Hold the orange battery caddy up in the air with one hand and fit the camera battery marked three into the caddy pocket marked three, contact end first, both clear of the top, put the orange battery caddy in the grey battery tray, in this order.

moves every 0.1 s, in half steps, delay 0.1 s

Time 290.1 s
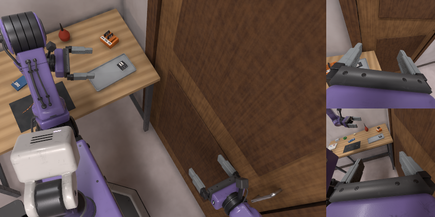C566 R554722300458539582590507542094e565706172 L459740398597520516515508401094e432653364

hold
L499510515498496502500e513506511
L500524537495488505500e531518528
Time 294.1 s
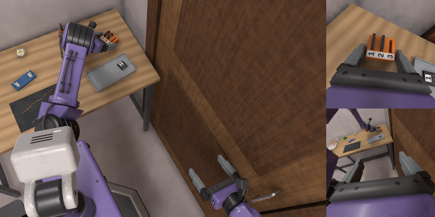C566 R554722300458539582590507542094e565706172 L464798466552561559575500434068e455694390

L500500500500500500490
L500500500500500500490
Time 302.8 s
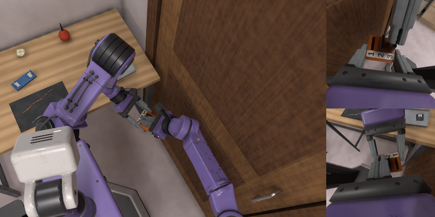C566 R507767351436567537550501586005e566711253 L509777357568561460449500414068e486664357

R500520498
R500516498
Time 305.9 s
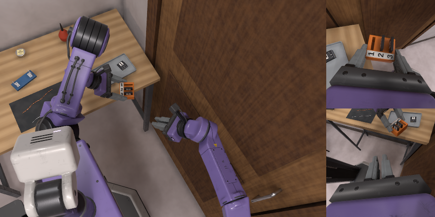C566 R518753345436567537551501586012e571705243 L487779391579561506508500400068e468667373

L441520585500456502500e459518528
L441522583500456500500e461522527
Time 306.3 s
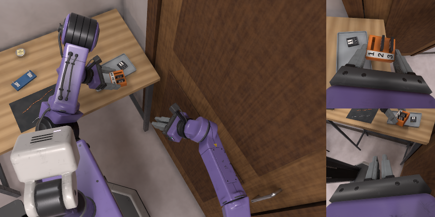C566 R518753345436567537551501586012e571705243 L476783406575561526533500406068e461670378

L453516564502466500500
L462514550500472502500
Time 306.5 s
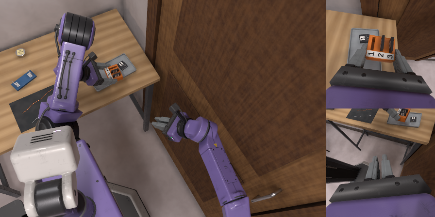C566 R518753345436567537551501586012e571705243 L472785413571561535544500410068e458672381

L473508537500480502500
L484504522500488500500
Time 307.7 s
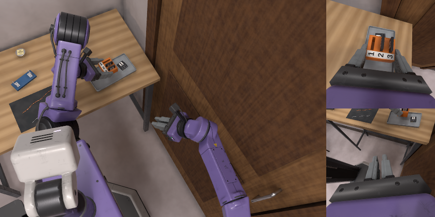C566 R518753345436567537551501586012e571705243 L466787421565561545557500418068e454674382

L500510500
L500522500
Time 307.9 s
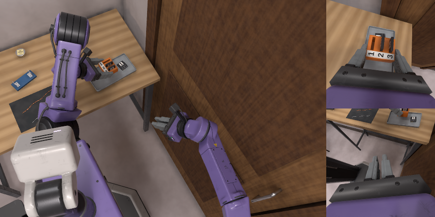C566 R518753345436567537551501586012e571705243 L466787421565561545557500418068e455674382

L498536500
L498542498e490536521
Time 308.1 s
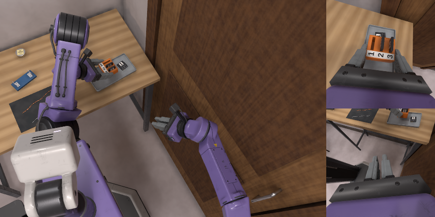C566 R518753345436567537551501586012e571705243 L466789421565561545557500418068e454675383

L498538498
L500530498
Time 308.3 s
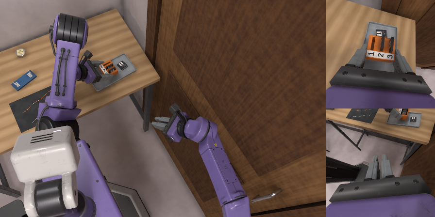C566 R518753345436567537551501586012e571705243 L466793421565561545557500418068e453678385

L500520498
L500512498
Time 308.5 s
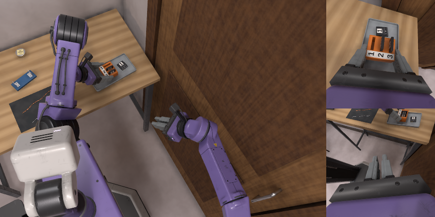C566 R518753345436567537551501586012e571705243 L466796421565561545557500418068e452681386

hold
hold
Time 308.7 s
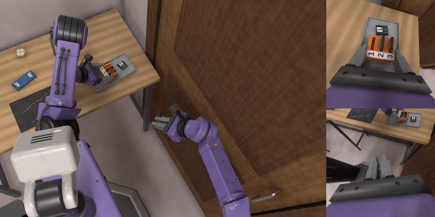C566 R518753345436567537551501586012e571705243 L466797421565561545557500418068e451682387

hold
L500500500500500502510
L500500500500500502507
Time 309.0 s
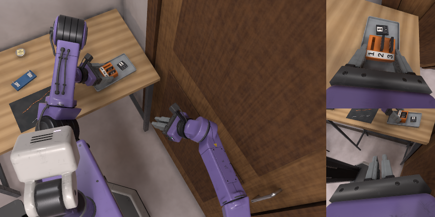C566 R518753345436567537551501586012e571705243 L466797421565561545557500418068e451683387

hold
hold
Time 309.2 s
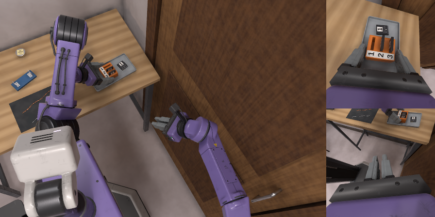C566 R518753345436567537551501586012e571705243 L466797421565561545557501418075e452682387

hold
hold
R500500500500500500538 L492478494
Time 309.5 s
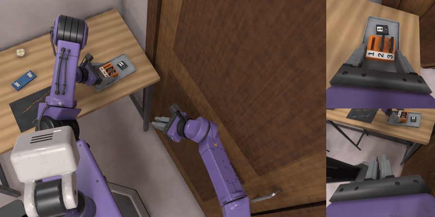C566 R518753345436567537551501586012e571705243 L466797421565561545557501418075e452682387

L482454486
L468428474e512446471
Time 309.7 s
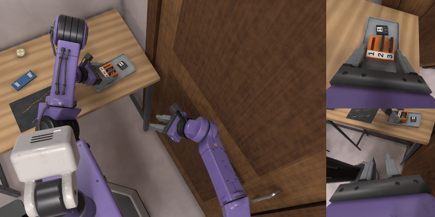C566 R518753345436567537551501586044e571705243 L465795420565562545557501418075e452682387

L456416469e511438465
L451418466e508442463
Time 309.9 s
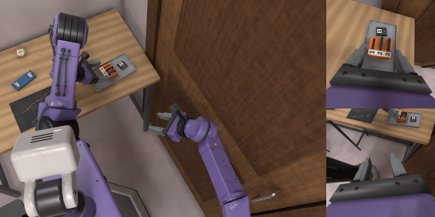C566 R518753345436567537550501586050e571705243 L462789418564562545557501418075e453677384

L454428467e503452467
L463446473e501466475
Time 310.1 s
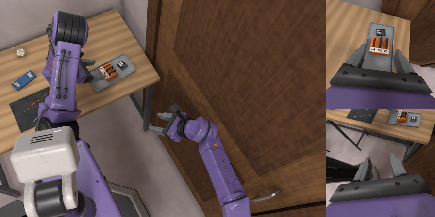C566 R518753345436567537550501586050e571705243 L457781415564562545557501418075e454671381

L473460479e500476482
L485478487e500488490
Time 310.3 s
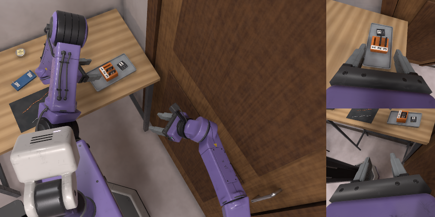C566 R518753345436567537550501586050e571705243 L454777413564562546557501418075e454668378

L492490494e499496496
Le498500500
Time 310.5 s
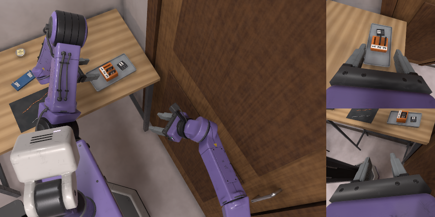C566 R518753345436567537550501586050e571705243 L453775412564561545557501418075e454666377

hold
hold
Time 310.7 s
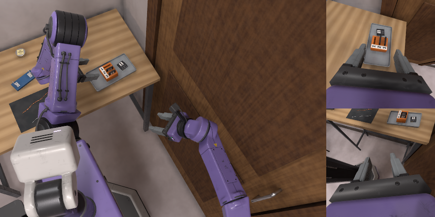C566 R518753345436567537551501586050e571705243 L453775412565561545557501418075e454666377

R500500498
hold
hold
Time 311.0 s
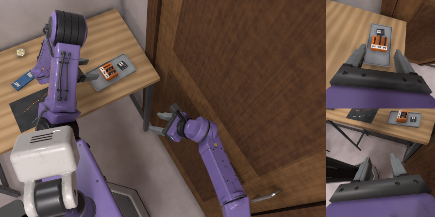C566 R518753345436567537551501586050e571705243 L453775412565561545557501418075e454666377

hold
hold
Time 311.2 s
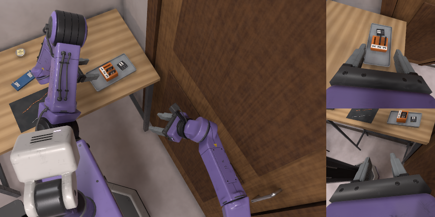C566 R518753345436567537551501586050e571705243 L453775412565561545557501418075e454666377

hold
hold
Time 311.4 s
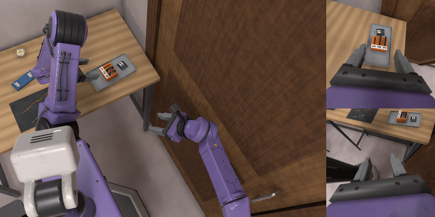C566 R518753345436567537551501586050e571705243 L453775412565561545557501418075e454666377

hold
hold
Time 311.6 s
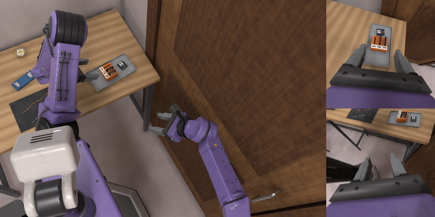C566 R518753345436567537551501586050e571705243 L453775412565561545557501418075e454666377

hold
hold
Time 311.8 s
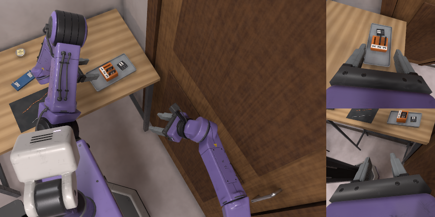C566 R518753345436567537551501586050e571705243 L453775412565561545557501418075e454666377

done
